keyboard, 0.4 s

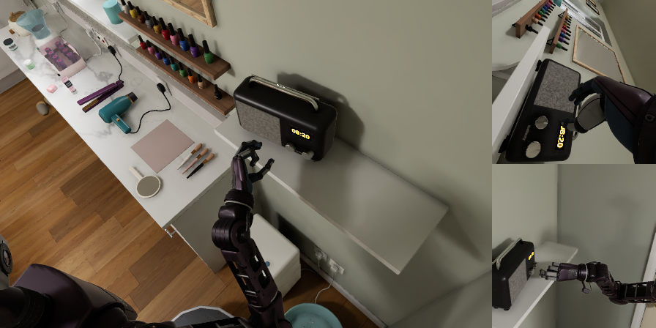R -48 623 430, 75 11 65, -57 -37 73, 33, tips 12 17 104, 20 62 106, 5 63 105, -9 34 55, -18 33 50. Camera 711, -12 83 54, 99 14 0

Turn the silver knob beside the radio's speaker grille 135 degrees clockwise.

> d2 f24 s7 k6 q3 l12
